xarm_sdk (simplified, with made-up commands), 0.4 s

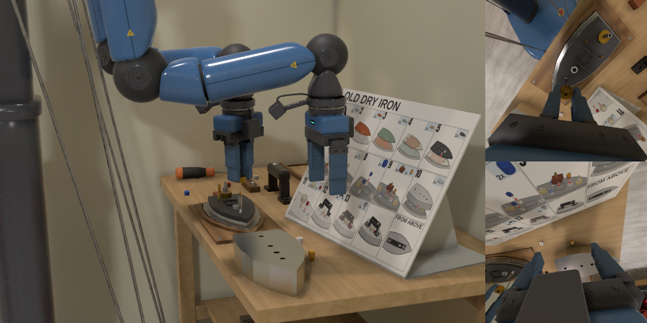R 421 -300 942, 0 0 -100, 0 -100 0, 94. L 318 -81 915, 0 0 -100, 88 48 0, 24. Base. Camera -77 -1615 1296, 25 94 -22, 97 -26 -3
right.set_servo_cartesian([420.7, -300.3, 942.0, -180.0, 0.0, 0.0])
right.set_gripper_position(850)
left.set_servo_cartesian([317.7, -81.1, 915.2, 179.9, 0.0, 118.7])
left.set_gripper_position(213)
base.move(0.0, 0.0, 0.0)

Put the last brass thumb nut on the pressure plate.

right.set_servo_cartesian([420.8, -300.2, 941.9, -180.0, 0.0, 0.0])
left.set_servo_cartesian([317.8, -81.0, 894.3, 179.9, 0.0, 118.6])
left.set_gripper_position(0)
base.move(0.2, 0.1, 0.0)
